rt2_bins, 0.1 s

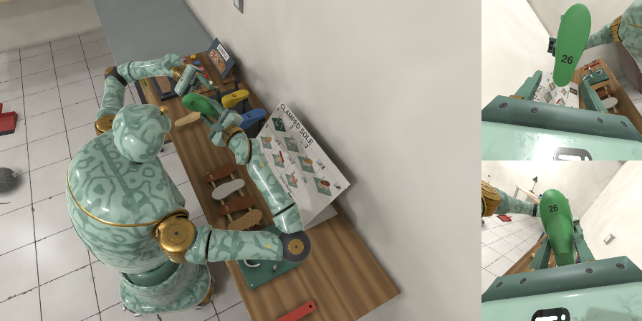R 399 38 378, -1 100 0, 68 1 73, 44. L 427 119 356, 1 -100 0, -68 0 -74, 74. Base. Camera 89 -565 1059, 33 46 -82, 81 -59 0

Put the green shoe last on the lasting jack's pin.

0 128 128 128 128 128 128 176 127 124 127 127 128 129 83 128 128 128
